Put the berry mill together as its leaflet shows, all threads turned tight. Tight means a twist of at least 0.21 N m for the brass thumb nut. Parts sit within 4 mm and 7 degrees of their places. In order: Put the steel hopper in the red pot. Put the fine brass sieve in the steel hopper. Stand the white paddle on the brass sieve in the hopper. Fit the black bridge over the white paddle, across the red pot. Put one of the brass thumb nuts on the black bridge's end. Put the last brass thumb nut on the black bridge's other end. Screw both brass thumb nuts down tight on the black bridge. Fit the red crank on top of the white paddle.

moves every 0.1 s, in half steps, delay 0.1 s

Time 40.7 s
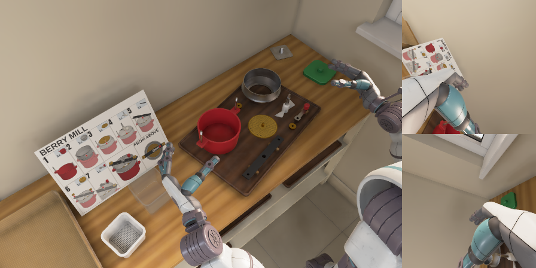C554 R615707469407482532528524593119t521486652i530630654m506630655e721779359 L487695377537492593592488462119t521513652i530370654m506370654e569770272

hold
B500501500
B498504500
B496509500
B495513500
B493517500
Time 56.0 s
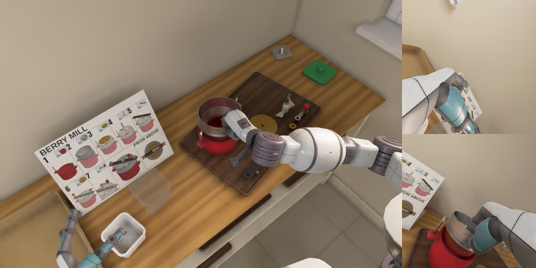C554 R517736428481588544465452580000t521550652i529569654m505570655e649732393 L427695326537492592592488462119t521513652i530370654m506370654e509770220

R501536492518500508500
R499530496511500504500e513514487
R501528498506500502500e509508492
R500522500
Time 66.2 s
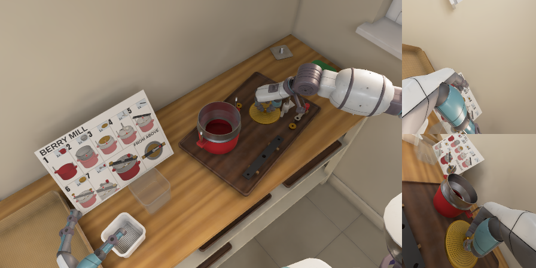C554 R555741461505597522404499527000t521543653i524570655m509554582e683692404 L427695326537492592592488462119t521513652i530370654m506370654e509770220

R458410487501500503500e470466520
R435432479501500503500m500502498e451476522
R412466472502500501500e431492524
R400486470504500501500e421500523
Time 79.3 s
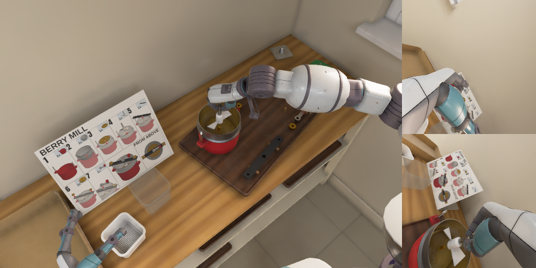C554 R509728446498595532403491521000t522544653i525572655m509556579e649691413 L428695326537492592592488462119t521513652i530370654m506370654e509770220

R499528497
R498516499
R500516500
hold
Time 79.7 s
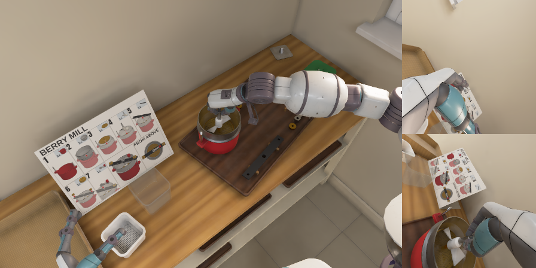C554 R509733446498595532403491521000t522544653i525572655m509556579e649693412 L427695326537492592592488462119t521513652i530370654m506370654e509770220

hold
hold
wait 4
R500502500
R501504498
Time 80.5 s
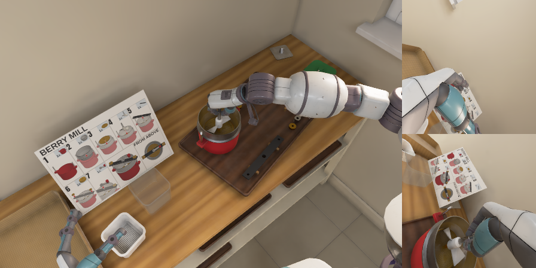C554 R509733446498595532403490521000t522544653i525572655m509556579e649693412 L427695326537492592592488462119t521513652i530370654m506370654e509770220

R501506498499498502500
R500508500
R502512501
R500512500
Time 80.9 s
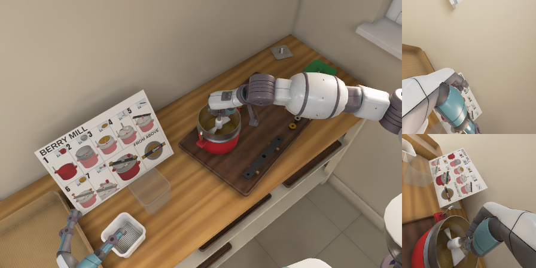C554 R509735446497595532403490520000t522544653i525572655m509556579e650694412 L427695326537492592592488462119t521513652i530370654m506370654e509770220

R500512500
R500510500
R500510500
R500510500
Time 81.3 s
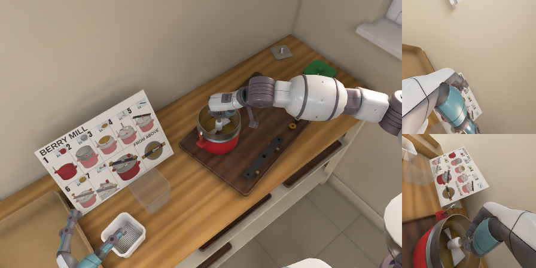C554 R509737446497595532403490520000t522544653i525572655m509556579e650695411 L427695326537492592592488462119t521513652i530370654m506370654e509770220

R500510500
R500510500t504516495
R500508500
hold
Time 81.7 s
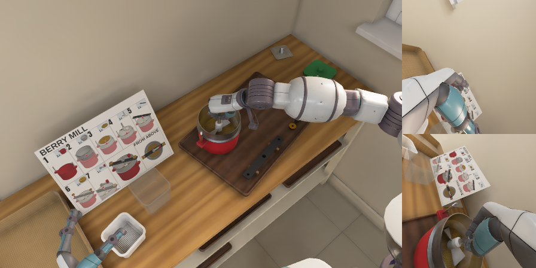C554 R509740446497595532403490520000t522544653i525572655m509556579e650697411 L427695326537492592592488462119t521513652i530370654m506370654e509770220

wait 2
Rt502508498i501491497
R500498500t499500500i500499500
Rt500499500i500501500
R500496500
Rt501500500i500501500
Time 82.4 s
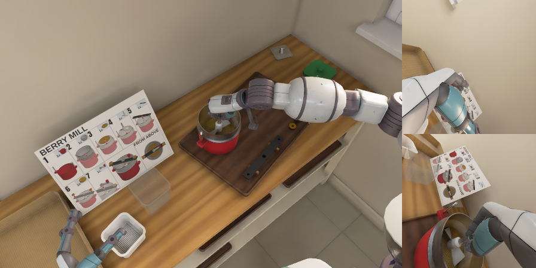C554 R509740446497595532403490520003t522542653i524574655m509556579e650697411 L427695326537492592592488462119t521513652i530370654m506370654e509770220

R500492500t500499500
R501476498t500495500i499505500m500500501
R505458497t500490500i499510499m500501504
R520456490t499489500i498511499m500498508e519472506
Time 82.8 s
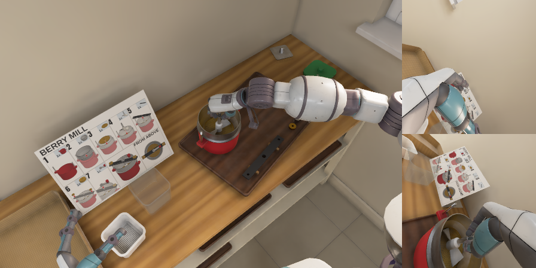C554 R509736446497595532403490520008t522539653i524577655m509556579e650695411 L427695326537492592592488462119t521513652i530370654m506370654e509770220

R537466483t500493500m500496507
R544482481t500497500m500497506
R540492481m500499504
R523498488
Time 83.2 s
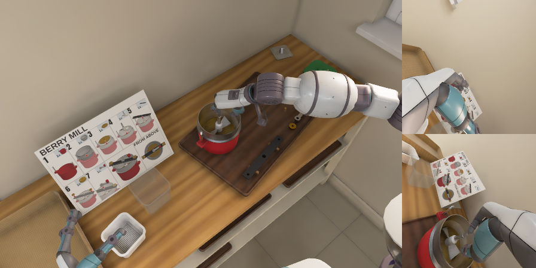C554 R517730442496594533403489520019t521530653i522586654m509553588e659692411 L427695326537492592592488462119t521513652i530370654m506370654e509770220

Rm500501503
hold
R499502502
Rm500501502
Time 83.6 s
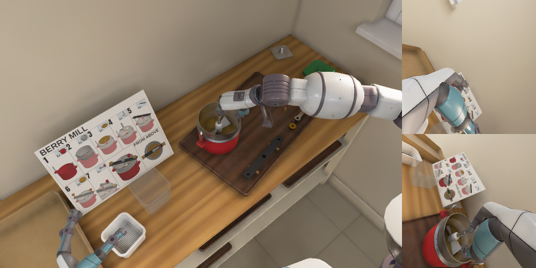C554 R519730441496595532403490520020t521530653i522586654m509553591e659692411 L427695326537492592592488462119t521513652i530370654m506370654e509770220

hold
R502500501
R502500501
hold
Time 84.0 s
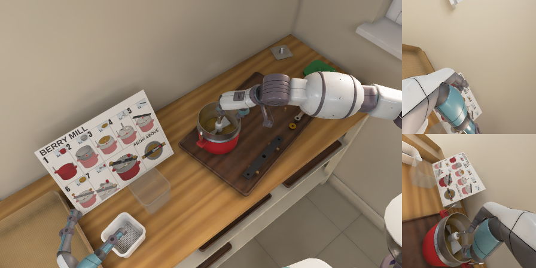C554 R519730442497595532403490520020t521530653i522586654m509554593e660692411 L428695326537492592592488462119t521513652i530370654m506370654e509770220

hold
Rt500499501i500502501
Rt500490502i500513503m499501514
Rt500476502i504525502m498512537
Rt500464499i509534499m498550556
